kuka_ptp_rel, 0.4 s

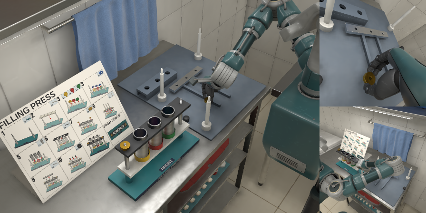R joints 109 35 -126 130 60 -89 140, 441 -130 68, 0 -1 -100, 75 -66 0, 25, tips 15 25 124, 24 64 126, 6 64 125, -9 40 58, -21 41 52. Torso joints 638. Base. Camera -121 808 1036, 48 -55 -68, -76 -65 -1

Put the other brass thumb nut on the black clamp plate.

PTP_REL {A1 7.83, A2 1.31, A3 4.09, A4 -3.83, A5 4.42, A6 7.27, A7 -20.35}
GRIP(10.0)
SET_ring({ring_x -0.9, ring_y 1.6, ring_z -1.4})
SET_little({little_x -0.4, little_y 1.2, little_z -0.9})
